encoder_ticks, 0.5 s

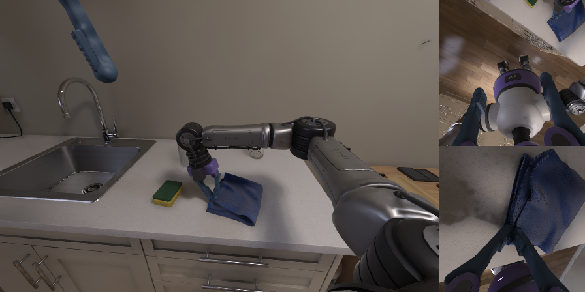R joints 92 51 -94 96 -85 105 103, 458 -326 33, -26 -17 -95, -80 -51 31, 4. L joints 157 2 -105 72 -23 102 -112, 307 -32 416, 0 0 -100, 0 -100 0, 100. Torso joints 210. Camera 110 -59 422, 69 -58 -44, -64 -77 0
3098,2629,979,3145,1082,3246,3220,4,3834,2071,849,2869,1785,3210,775,100,210

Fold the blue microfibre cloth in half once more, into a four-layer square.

3151,2621,949,3177,1129,3247,3258,0,3837,2069,844,2868,1788,3209,772,100,210
